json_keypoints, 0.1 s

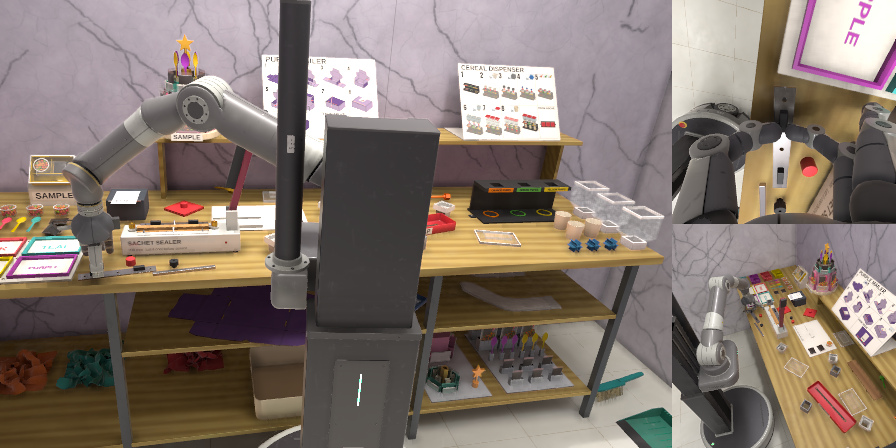R 274 663 19, 6 2 -100, 94 32 7, 3, tips 0 -15 158, 30 108 171, 0 12 161, -30 106 170. Base. Camera -1008 149 739, 91 -8 -40, -6 -100 7
{"arm": {"points": [266.9, 660.5, 139.0, 263.3, 659.4, 18.5, 285.4, 667.0, 20.1], "thumb": [0.0, -15.1, 158.5], "index": [30.3, 107.6, 170.6], "middle": [0.0, 11.6, 160.5], "ring": [-30.3, 106.3, 170.3]}, "base": [0.0, 0.0, 0.000]}

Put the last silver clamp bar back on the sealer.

{"arm": {"points": [267.4, 660.4, 160.5, 265.5, 659.9, 40.1, 284.4, 666.4, 41.4], "thumb": [0.0, -6.8, 152.6], "index": [30.3, 107.7, 170.4], "middle": [0.0, -2.5, 151.4], "ring": [-30.3, 98.2, 174.9]}}
